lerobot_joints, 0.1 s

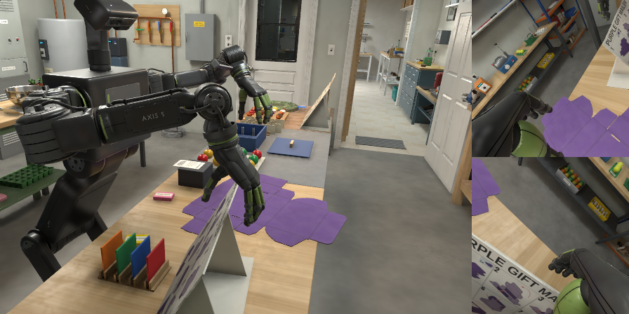R joints 95 46 -82 79 86 -86 21, 554 -273 269, -34 -7 -94, 92 20 -34, 80, tips 15 0 124, 21 93 126, 4 96 125, -12 96 122, -28 98 106. L joints 96 69 -72 123 86 -74 33, 434 224 334, 3 -5 -100, -91 41 -5, 81, tips 15 -2 127, 21 -95 127, 4 -101 126, -12 -99 122, -28 -99 105. Torso joints 446. Base. Camera 795 -886 617, -33 88 -34, 93 36 3
{"right_j1.pos": 95.2, "right_j2.pos": 46.2, "right_j3.pos": -82.2, "right_j4.pos": 78.8, "right_j5.pos": 85.6, "right_j6.pos": -86.0, "right_j7.pos": 20.5, "right_grip.pos": 83, "right_thumb_x.pos": 15.3, "right_thumb_y.pos": -0.1, "right_thumb_z.pos": 124.3, "right_index_x.pos": 20.9, "right_index_y.pos": 93.2, "right_index_z.pos": 125.6, "right_middle_x.pos": 4.1, "right_middle_y.pos": 96.0, "right_middle_z.pos": 125.2, "right_ring_x.pos": -12.4, "right_ring_y.pos": 96.0, "right_ring_z.pos": 121.6, "right_little_x.pos": -28.1, "right_little_y.pos": 98.0, "right_little_z.pos": 105.7, "left_j1.pos": 96.3, "left_j2.pos": 69.5, "left_j3.pos": -71.6, "left_j4.pos": 123.3, "left_j5.pos": 86.0, "left_j6.pos": -73.7, "left_j7.pos": 32.6, "left_grip.pos": 84, "left_thumb_x.pos": 15.1, "left_thumb_y.pos": -2.0, "left_thumb_z.pos": 126.6, "left_index_x.pos": 20.8, "left_index_y.pos": -94.7, "left_index_z.pos": 127.4, "left_middle_x.pos": 4.0, "left_middle_y.pos": -101.1, "left_middle_z.pos": 126.1, "left_ring_x.pos": -12.4, "left_ring_y.pos": -99.1, "left_ring_z.pos": 121.5, "left_little_x.pos": -28.0, "left_little_y.pos": -98.6, "left_little_z.pos": 105.1, "t1.pos": 446.2, "forward.pos": 0.0, "left.pos": 0.0, "turn_left.pos": 0.0}

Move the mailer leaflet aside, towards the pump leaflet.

{"right_j1.pos": 93.8, "right_j2.pos": 47.1, "right_j3.pos": -82.5, "right_j4.pos": 80.4, "right_j5.pos": 84.8, "right_j6.pos": -85.0, "right_j7.pos": 21.2, "right_grip.pos": 73, "right_thumb_x.pos": 15.3, "right_thumb_y.pos": 6.1, "right_thumb_z.pos": 124.3, "right_index_x.pos": 20.9, "right_index_y.pos": 89.2, "right_index_z.pos": 125.6, "right_middle_x.pos": 4.1, "right_middle_y.pos": 91.0, "right_middle_z.pos": 125.2, "right_ring_x.pos": -12.4, "right_ring_y.pos": 91.0, "right_ring_z.pos": 121.6, "right_little_x.pos": -27.6, "right_little_y.pos": 93.2, "right_little_z.pos": 107.6, "left_j1.pos": 89.7, "left_j2.pos": 79.1, "left_j3.pos": -71.6, "left_j4.pos": 123.0, "left_j5.pos": 93.6, "left_j6.pos": -64.6, "left_j7.pos": 12.9, "left_grip.pos": 90, "left_thumb_x.pos": 15.0, "left_thumb_y.pos": 4.1, "left_thumb_z.pos": 124.4, "left_index_x.pos": 20.8, "left_index_y.pos": -99.7, "left_index_z.pos": 125.9, "left_middle_x.pos": 4.0, "left_middle_y.pos": -98.4, "left_middle_z.pos": 125.8, "left_ring_x.pos": -12.4, "left_ring_y.pos": -95.0, "left_ring_z.pos": 121.6, "left_little_x.pos": -28.1, "left_little_y.pos": -97.9, "left_little_z.pos": 105.2, "t1.pos": 446.3, "forward.pos": 0.0, "left.pos": -0.1, "turn_left.pos": 0.0}
